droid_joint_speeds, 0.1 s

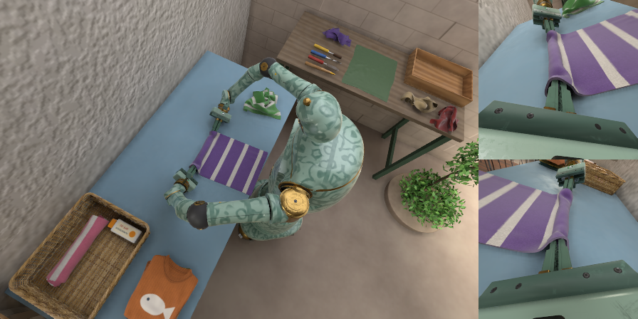R joints 98 31 -146 73 17 60 173, 526 -125 29, 1 91 -41, 87 20 45, 4. L joints 98 30 -146 72 16 61 173, 530 124 31, 0 -91 -41, -86 21 -47, 3. Torso joints 276. Base. Camera 268 528 1148, 5 -44 -90, -93 -36 12

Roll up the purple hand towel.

[-0.01, 0.01, 0.01, 0.01, 0.00, 0.00, -0.02, 0.83, 0.00, 0.00, 0.00, 0.00, 0.00, 0.00, 0.00, 0.99, 0.000, 0.000, 0.000, 0.00]
